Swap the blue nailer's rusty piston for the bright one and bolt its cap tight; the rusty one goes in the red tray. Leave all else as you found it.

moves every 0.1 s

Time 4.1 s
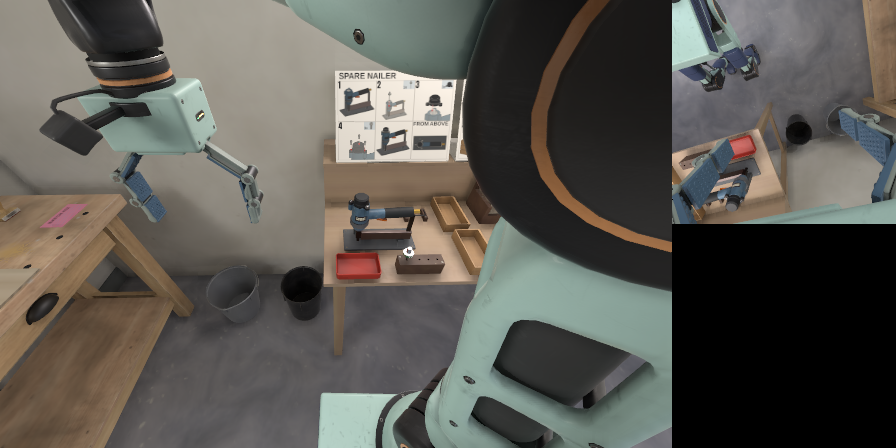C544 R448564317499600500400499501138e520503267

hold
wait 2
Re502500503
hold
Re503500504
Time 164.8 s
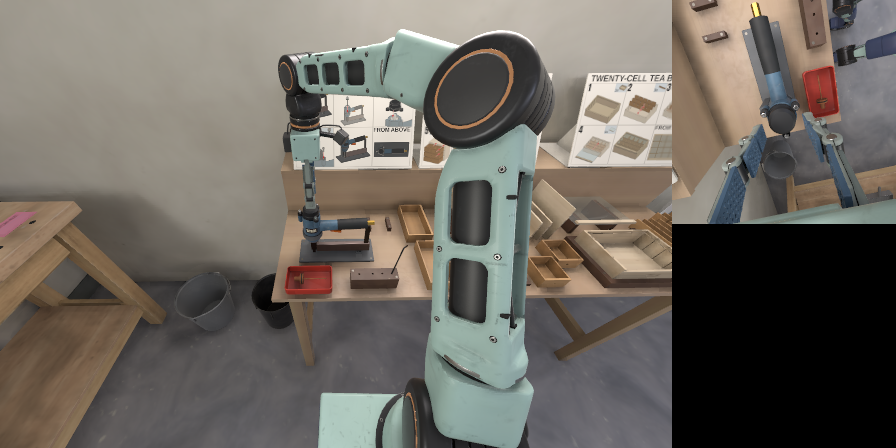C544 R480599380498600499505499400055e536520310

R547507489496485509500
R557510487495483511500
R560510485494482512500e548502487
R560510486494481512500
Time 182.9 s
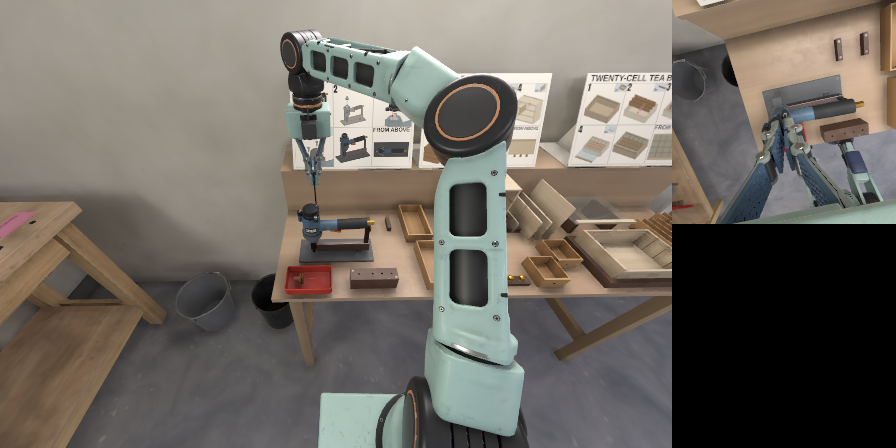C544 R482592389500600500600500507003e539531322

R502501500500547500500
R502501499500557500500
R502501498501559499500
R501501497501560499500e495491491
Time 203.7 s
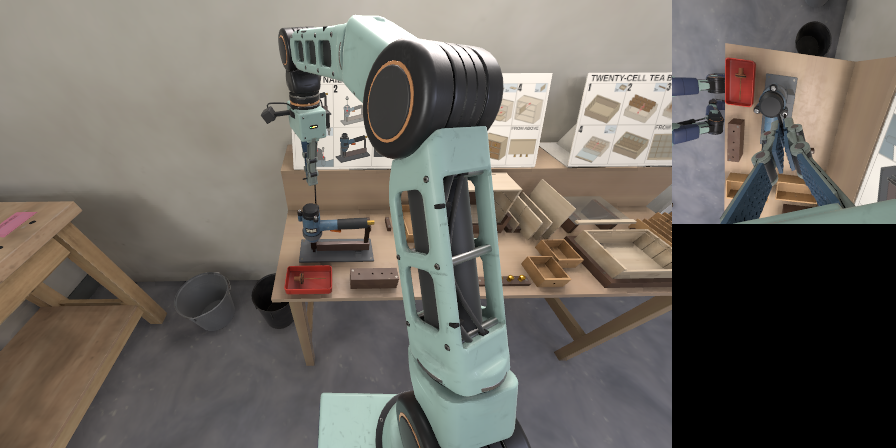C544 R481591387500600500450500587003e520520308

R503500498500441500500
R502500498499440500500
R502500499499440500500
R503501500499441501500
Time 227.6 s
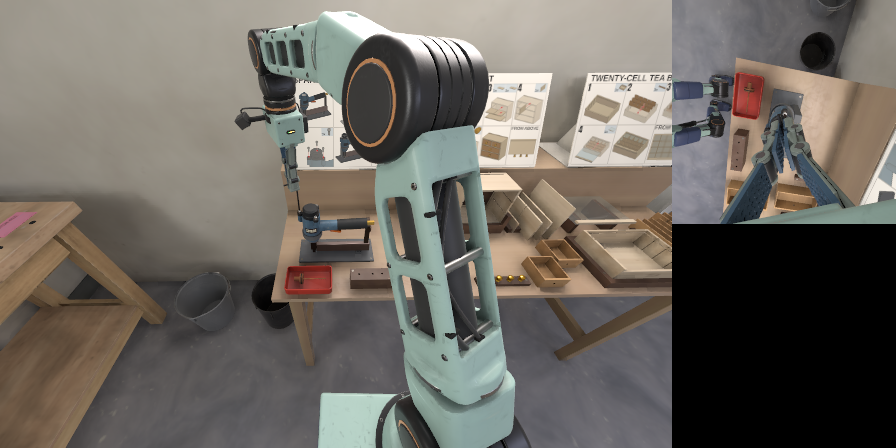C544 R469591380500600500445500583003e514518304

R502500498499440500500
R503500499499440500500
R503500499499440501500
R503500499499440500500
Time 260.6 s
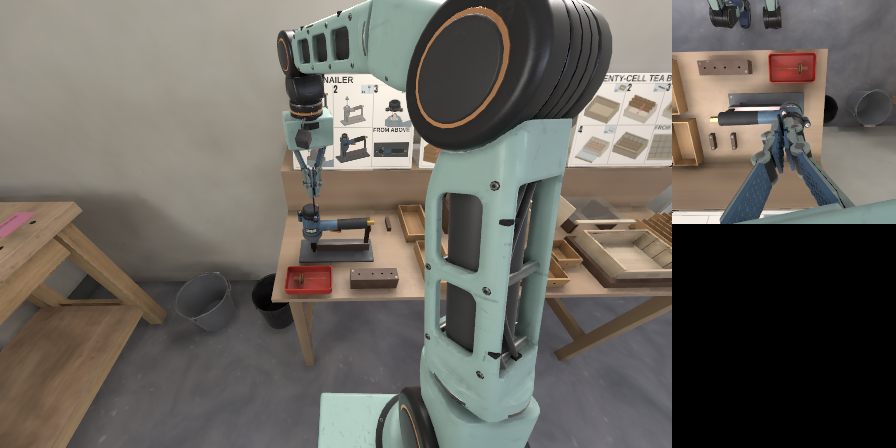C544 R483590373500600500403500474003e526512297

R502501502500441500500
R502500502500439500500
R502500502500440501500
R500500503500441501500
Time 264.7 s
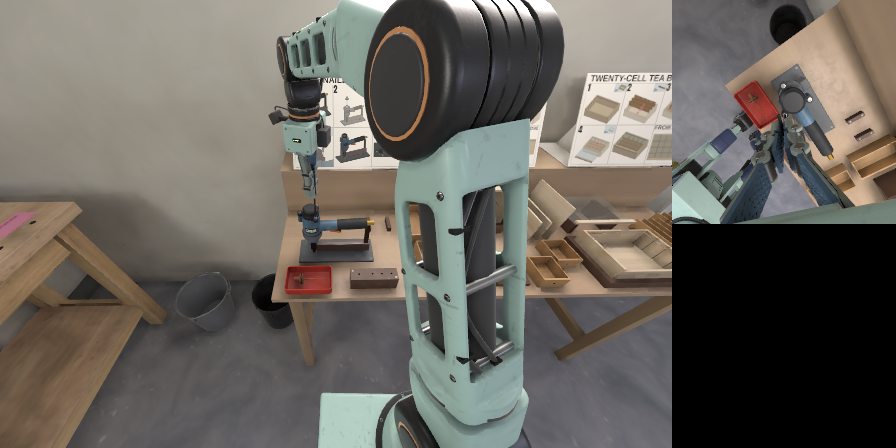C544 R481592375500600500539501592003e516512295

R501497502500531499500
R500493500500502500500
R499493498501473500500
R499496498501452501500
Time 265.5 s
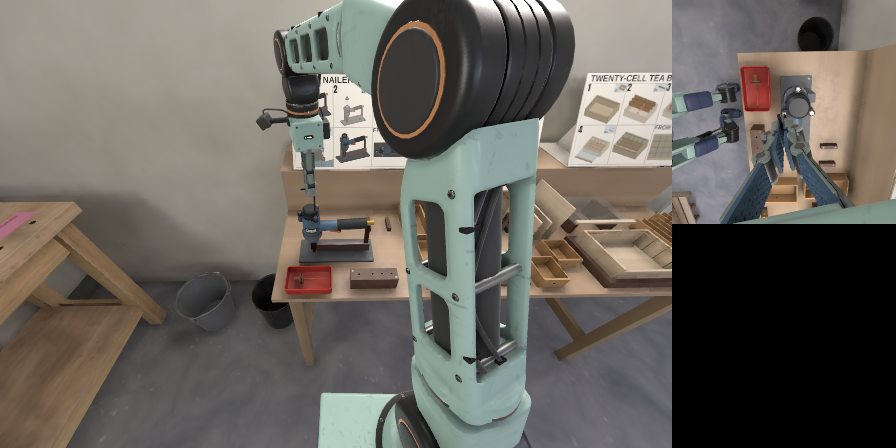C544 R481590374500600500463500593003e519512295

R502501497500441501500e511499501
R502500498499441501500
R503499499499440500500
R503500499500441500500
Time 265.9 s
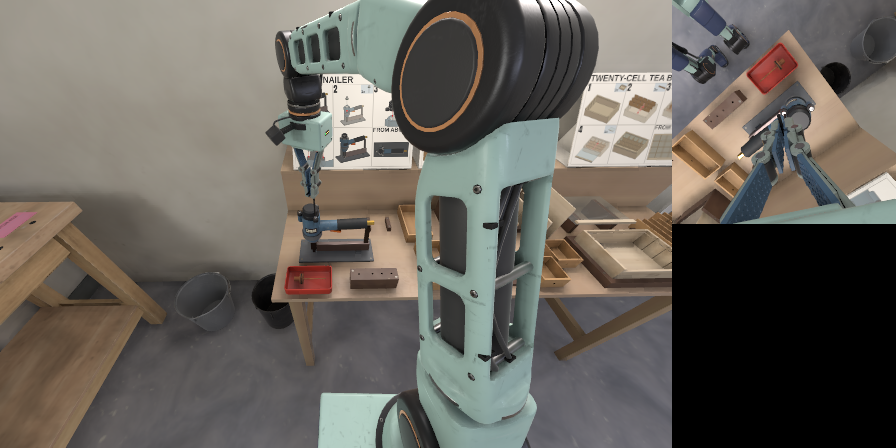C544 R482591373500600500408500540003e523512296

R503500499500440501500
R503500500499440500500
R503501501499440500500
R502501502500441500500
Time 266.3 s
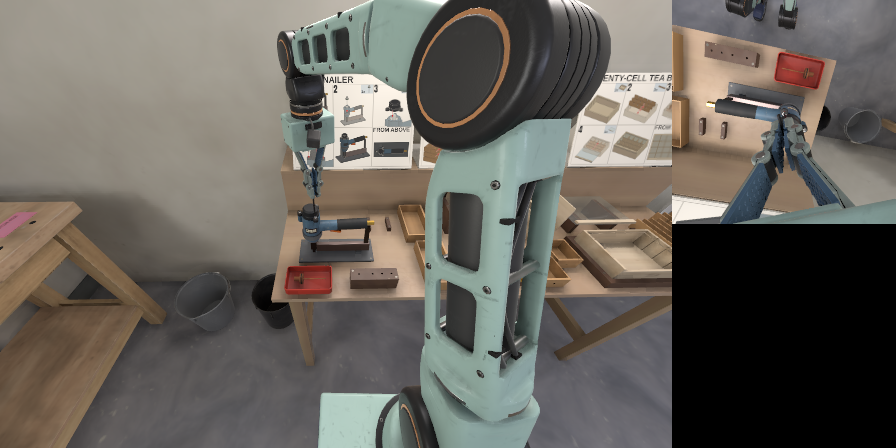C544 R483591373500600499417500444003e526512297

R502500502500440501500
R501500502499440501500
R501500503500441500500e511504509
R500500503500441500500
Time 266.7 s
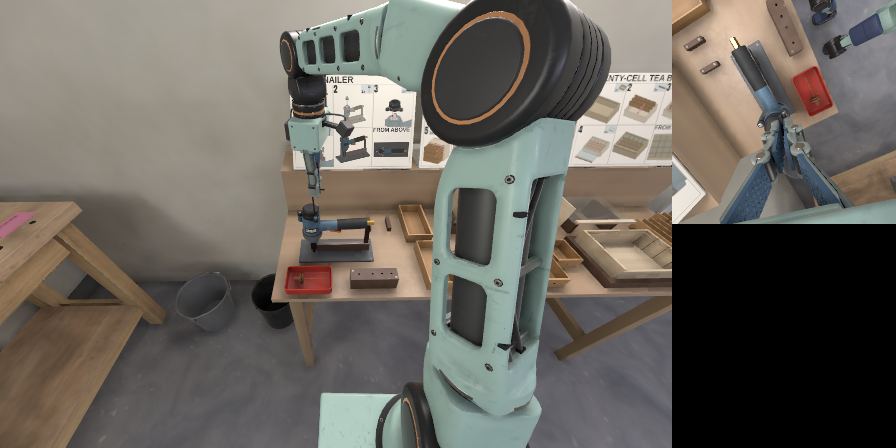C544 R484591374500600499480499402003e530513299

R500500503500440500500
R499500503500440501500
R498500502499441501500
R498500502499440500500
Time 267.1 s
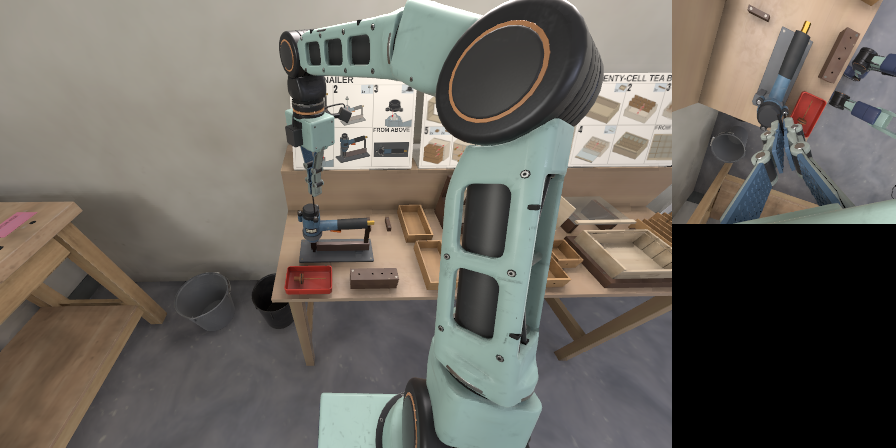C544 R484591375500600500564500423003e534515303

R498502502500444500500
R498502501500452501500
R499504500500470501500
R499506500500489500500
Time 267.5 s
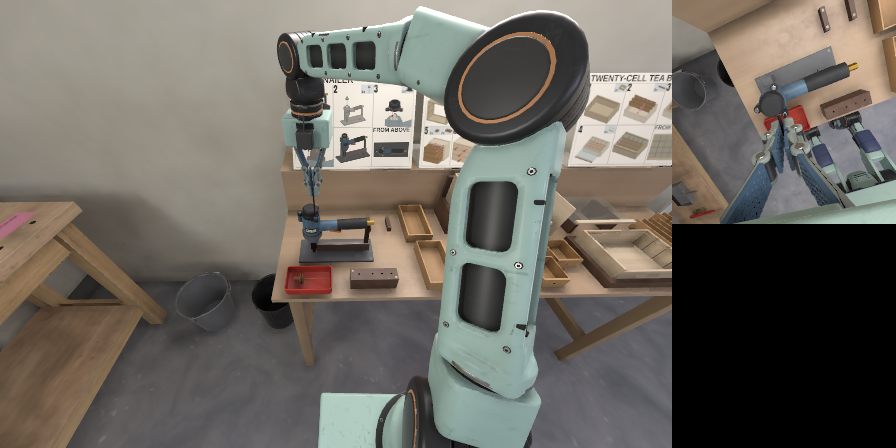C544 R483591376499600500599500489003e537518306

hold
hold
hold
R501501500500525500500
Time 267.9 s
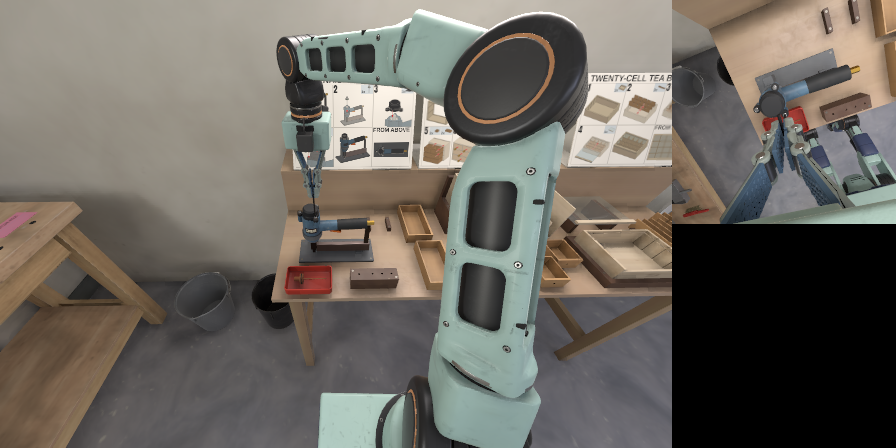C544 R482592376500600500600500493003e537518307

R502501499500550500500
R502501498501559500500
R502501498501559499500
R501501498500560499500
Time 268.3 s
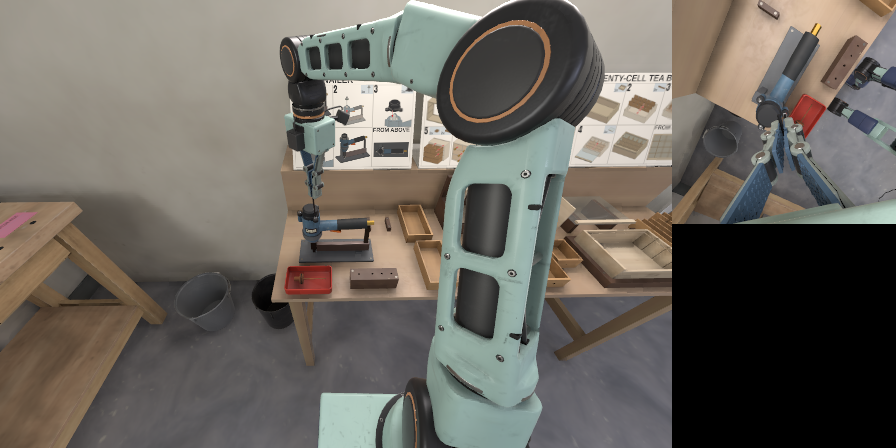C544 R483592375500600501565501424003e533515302

R500501498500560500500
R500501497500560500500
R499501497500559500500
R498501497500560500500
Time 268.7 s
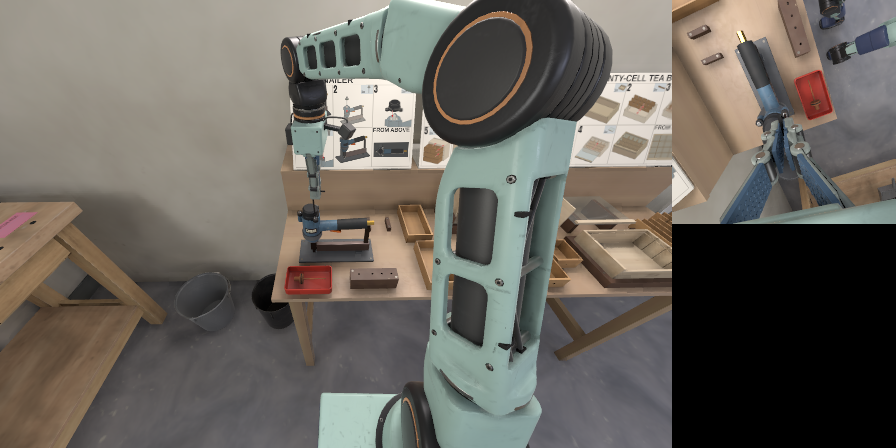C544 R484592374500600500481500402003e529513299

R497501498500560500500
R497501499500560500500
R496501499500559500500
R496501500501560500500e495499498
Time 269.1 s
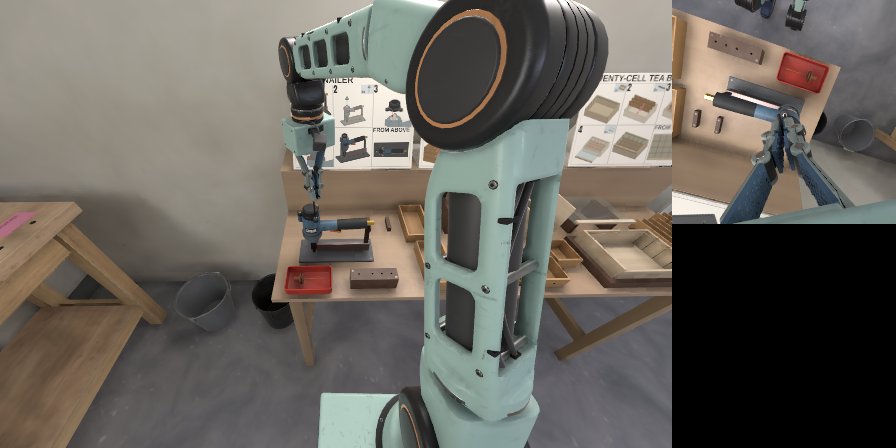C544 R483592373500600499412500453003e525512297

R496501500501560500500
R497501501501560500500
R497501502501560500500
R497501503501559500500
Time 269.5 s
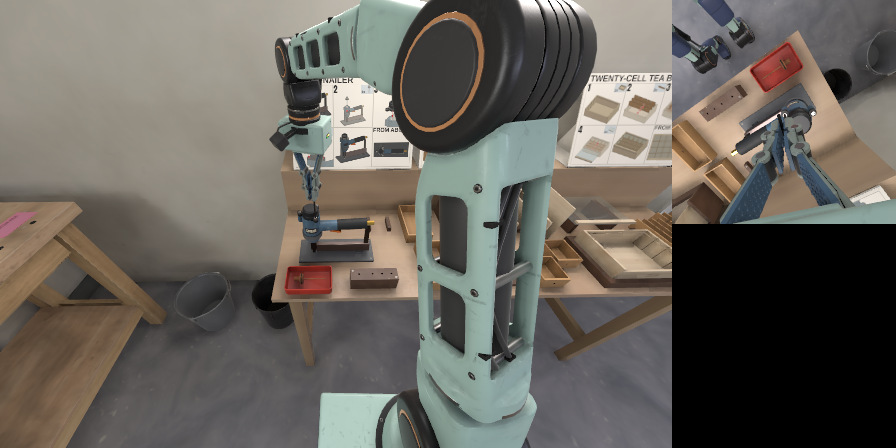C544 R482593373500600499408501540003e522512296

R498501503501560500500
R498501503501560500500
R499501503501560500500
R499501504501559500500
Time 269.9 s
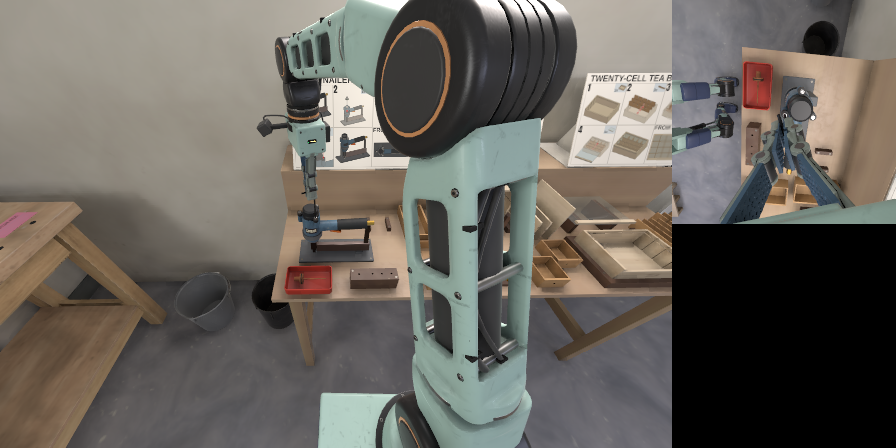C544 R481593374500600499474501596003e519512295

R500501504501560499500
R501501503501559499500
R501500503501555500500
R501497502501532500500
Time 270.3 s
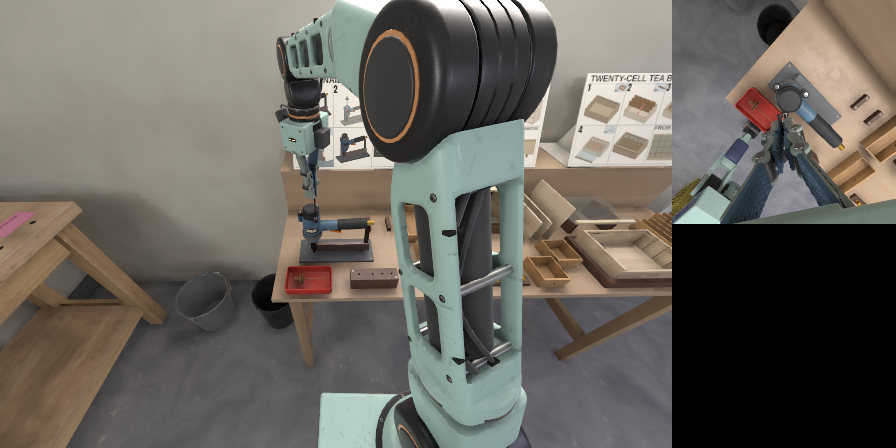C544 R481593375500600500557501582003e516512295

R500493500500503500500
R499493499500472500500
R499497498500451500500
R500500498500442500500
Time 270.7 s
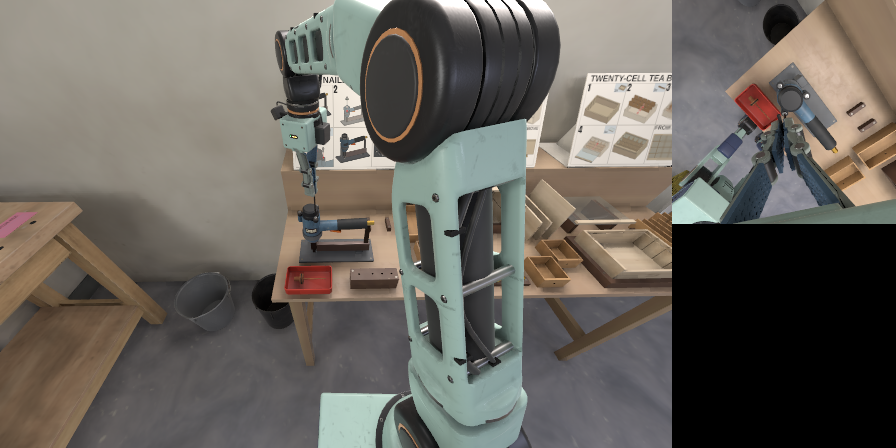C544 R481591375500600500539500592003e516512295

R500500497500441501500
R500500497499440501500
R501500497499440500500
R502500498500440500500
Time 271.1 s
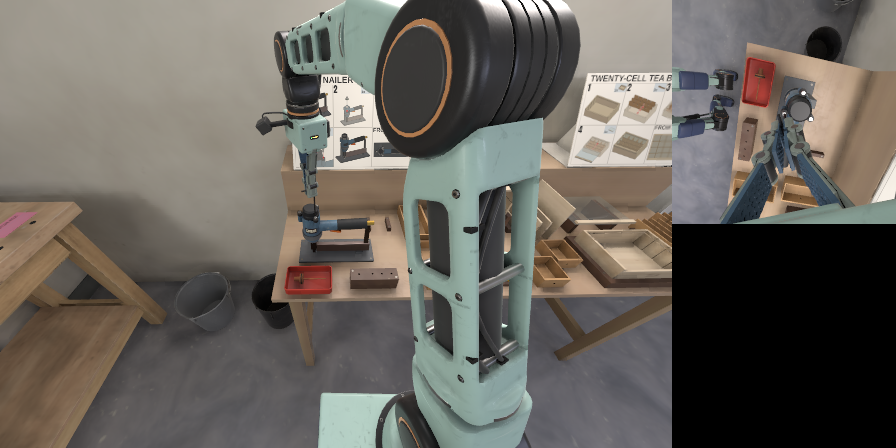C544 R481591374500600500453500588003e519512295

R502500498500441501500
R503500498499440501500e511500503
R502500499499440500500
R503500500500440500500
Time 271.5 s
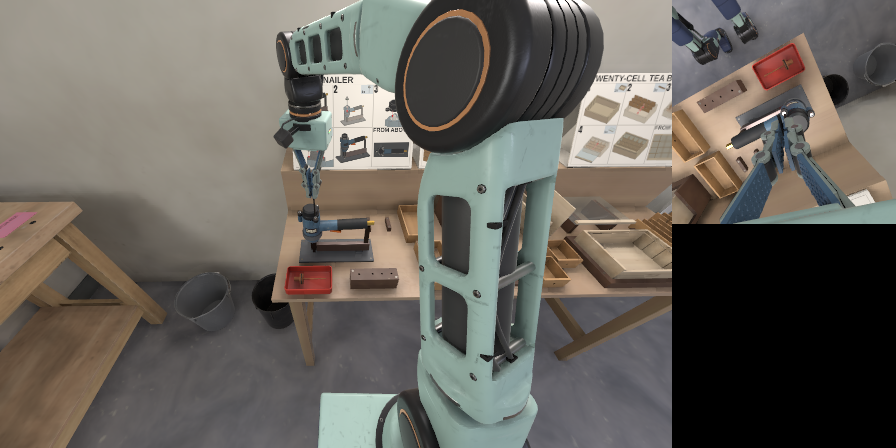C544 R482591373500600500400500508003e523512296

R503500500500440500500
R503501501499441500500
R502501501499441500500
R502501502500440501500
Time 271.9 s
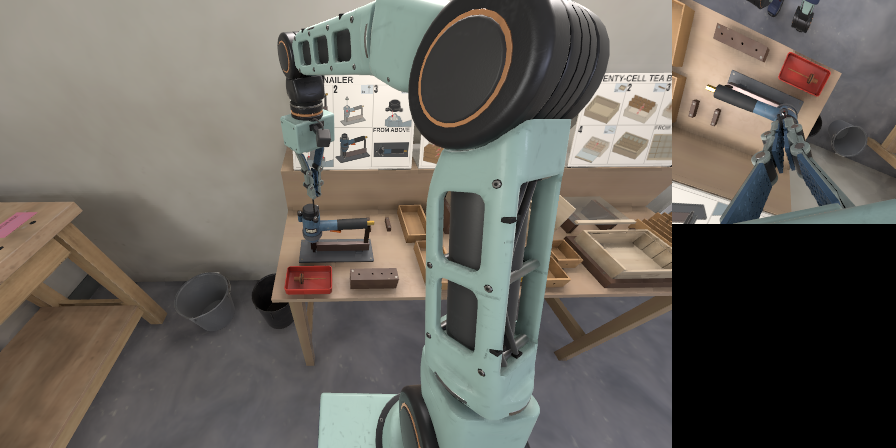C544 R483591373500600500431500427003e527512297

R502500502500440501500
R501500503500440500500
R500500504500440500500e511506510
R500500503499441500500
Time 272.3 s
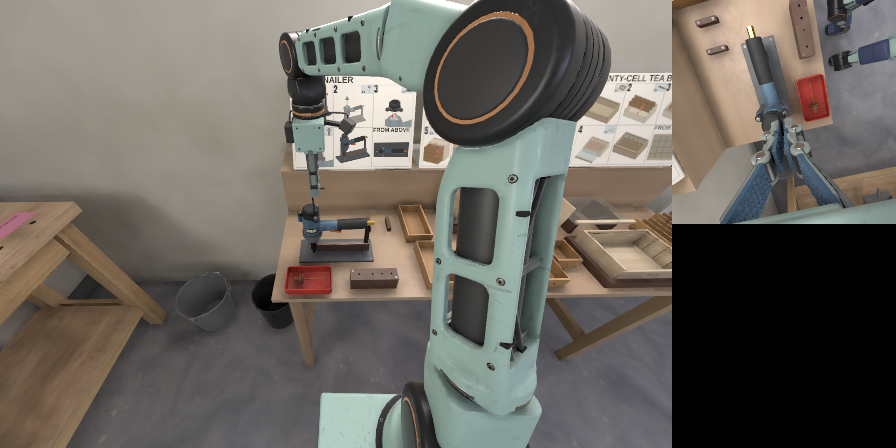C544 R484591374500600500515500401003e531514300

R500500503499441500500
R498500502500440501500
R498500502500442501500
R498501501500445500500
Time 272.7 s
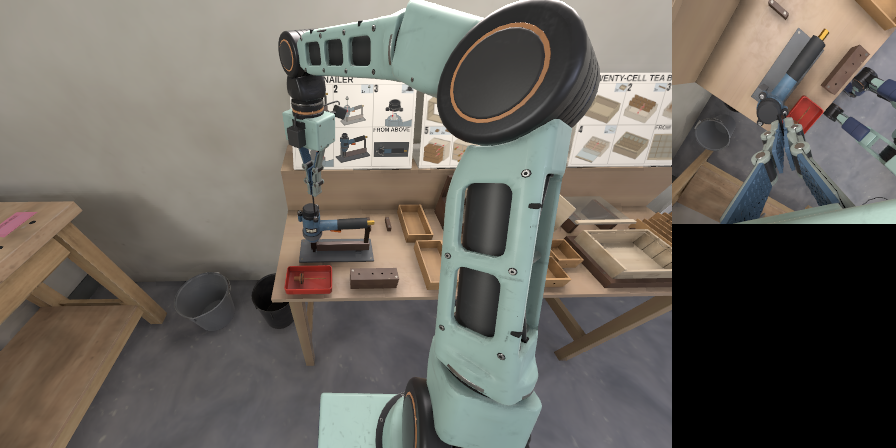C544 R483591375500600500586500449003e535516304

R497502501500451500500
R498504501500471500500
R500506500500490500500
R500504500500498500500
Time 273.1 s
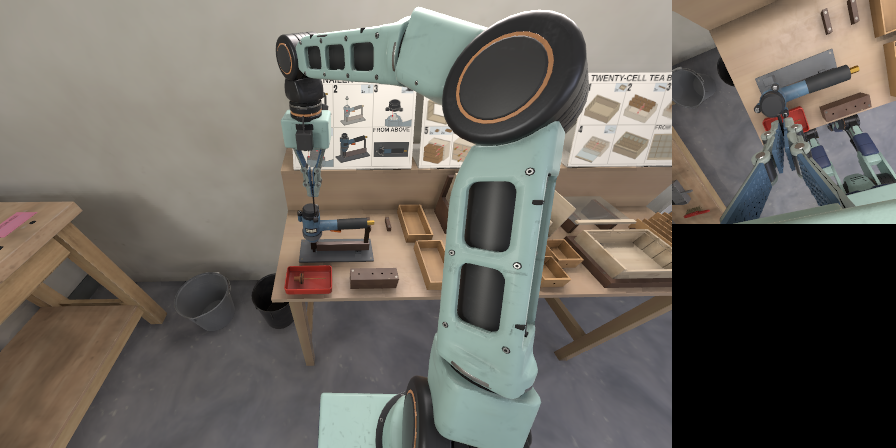C544 R482592376500600500600500493003e536517306

hold
hold
R501501500
R501498500
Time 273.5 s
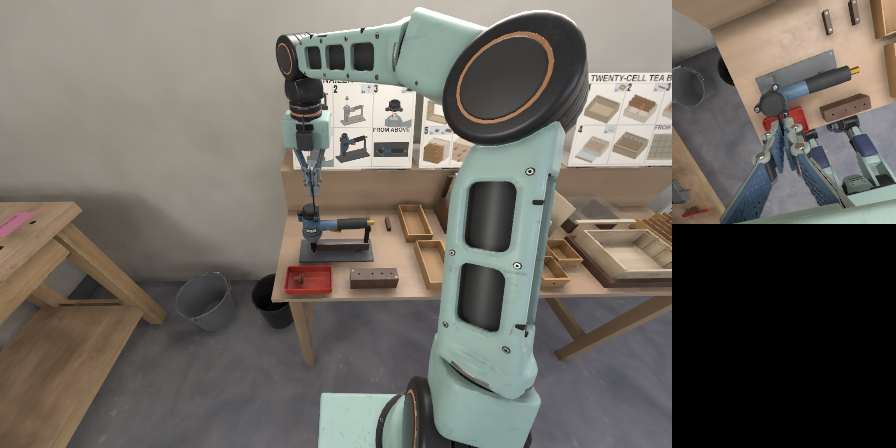C544 R482592376500600500600500494003e537517306

hold
R500500500
R500503500
R500505500
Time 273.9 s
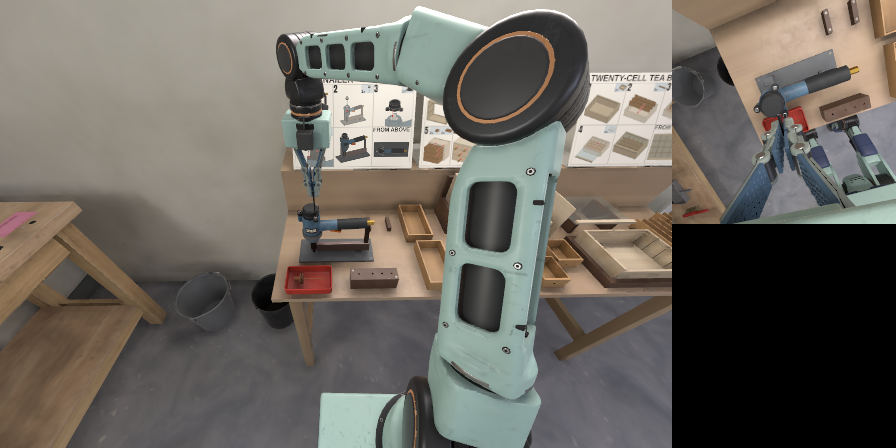C544 R482592376500600500600500493003e537517306

hold
R500504500
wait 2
R500499500
R500495500
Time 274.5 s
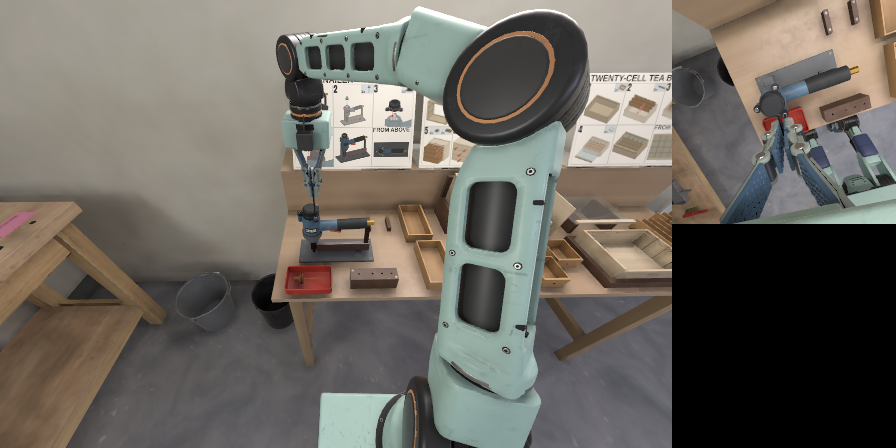C544 R482592376500600500600500493003e537517306

R500492500
R500492500
hold
R500499500
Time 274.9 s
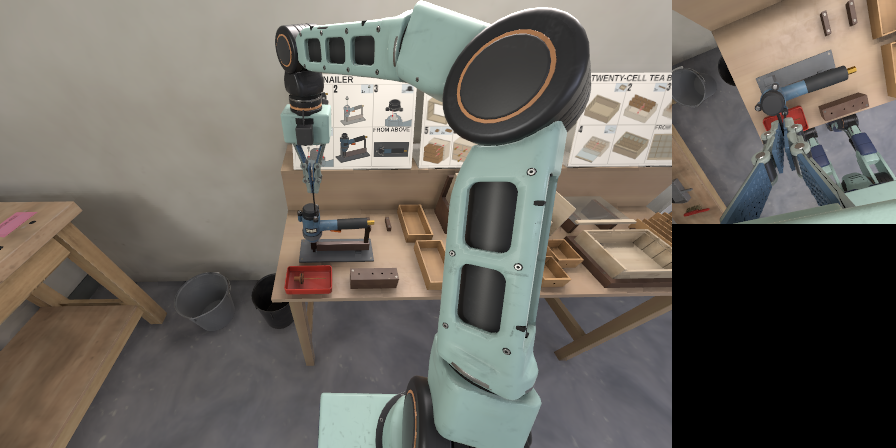C544 R482589376500600500600500493003e536517306

hold
hold
R500503500
R500507500
R500507500
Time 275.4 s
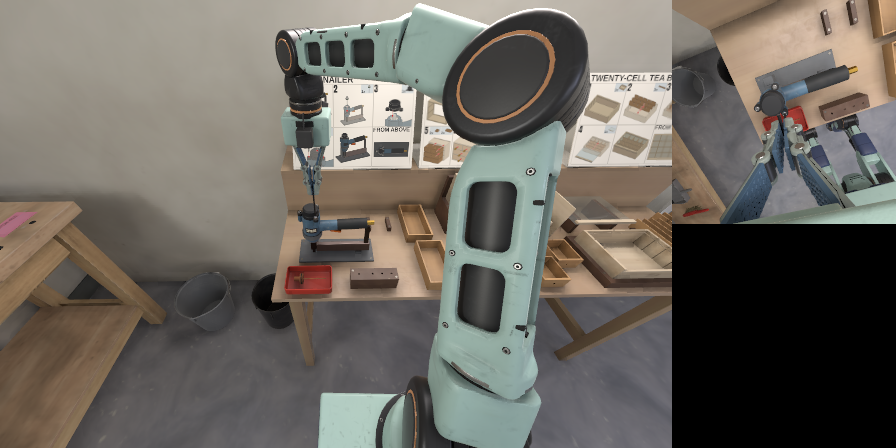C544 R482591376500600500600500493003e536517306

R500504500
R500504500
R500505500
R500504500
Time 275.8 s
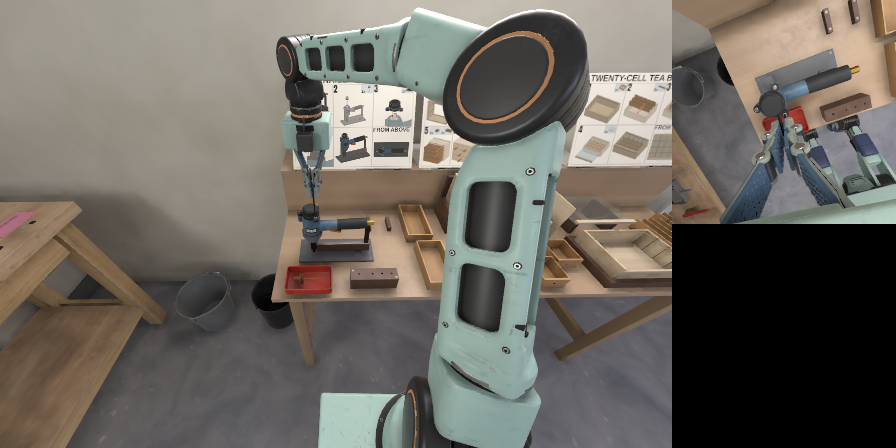C544 R482592376500600500600500493003e537517306

hold
hold
R501501500500525500500
R502501499500550500500
R502501498500559500500
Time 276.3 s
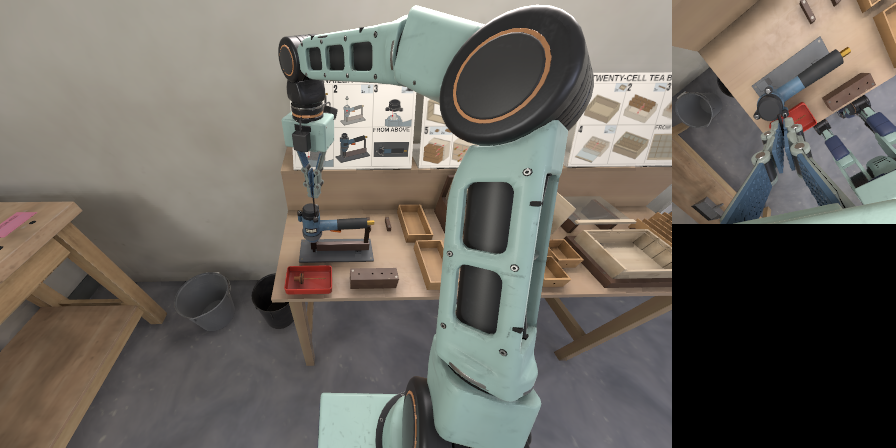C544 R483592376499600500591500458003e535516304

R501501498500559499500
R500501498500559499500
R500501498500560499500
R499501497500560500500
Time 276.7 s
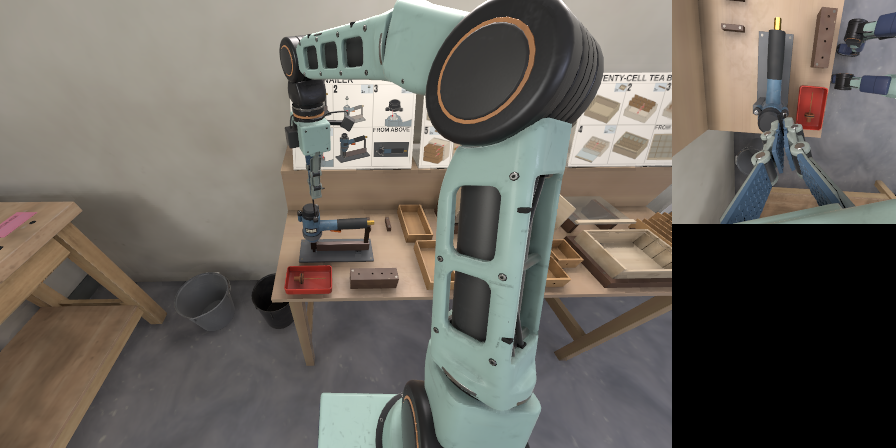C544 R484592375500600500525500403003e530514301

R499501497500560500500
R498501498501560500500
R497501498501559500500
R497501499501559500500
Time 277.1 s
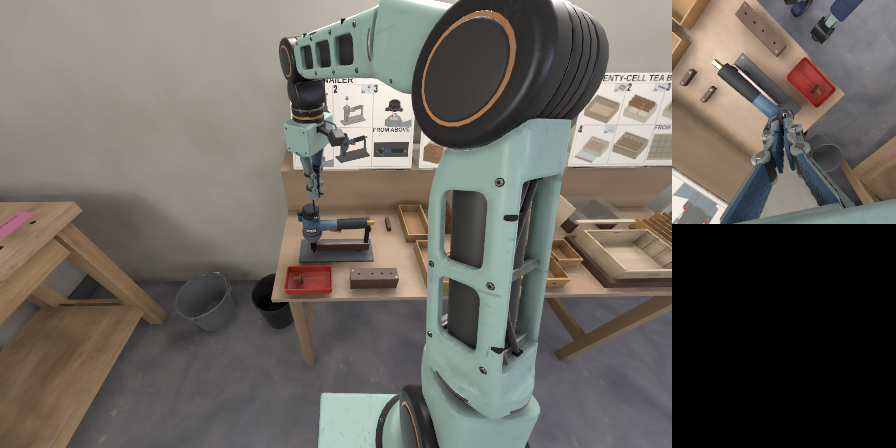C544 R483592373500600500440500420003e526512298

R497501499500559500500
R497501500501559500500
R497501501501560500500e496499498
R497501501501560500500
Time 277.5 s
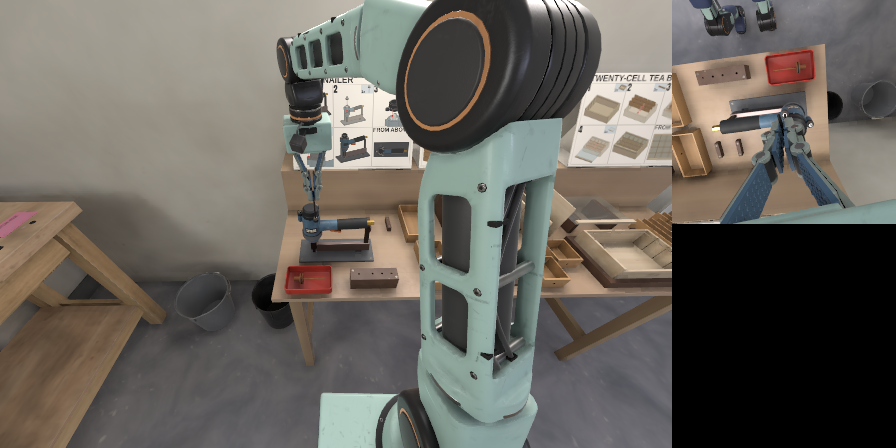C544 R483592373500600499401500485003e523512296

R497501502501560500500
R497501502501560500500
R498501503501560500500
R499501503501560500500
